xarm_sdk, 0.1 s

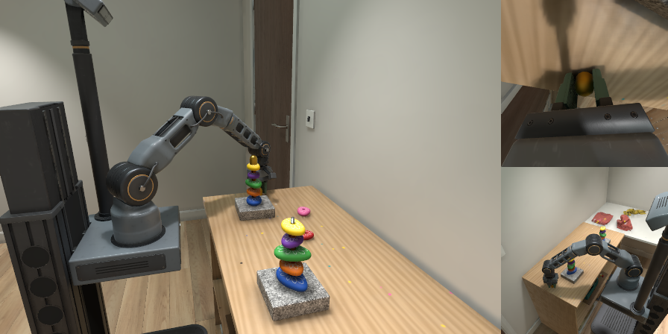R 518 290 821, 0 0 -100, -89 -46 0, 28. Base. Camera 214 -891 1294, 21 93 -29, 97 -23 -2
arm.set_servo_cartesian([518.3, 290.1, 820.8, 179.9, 0.2, -62.5])
arm.set_gripper_position(252)
base.move(0.0, 0.0, 0.0)

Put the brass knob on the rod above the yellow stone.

arm.set_servo_cartesian([529.8, 269.3, 847.7, 180.0, 0.3, -62.5])
arm.set_gripper_position(12)
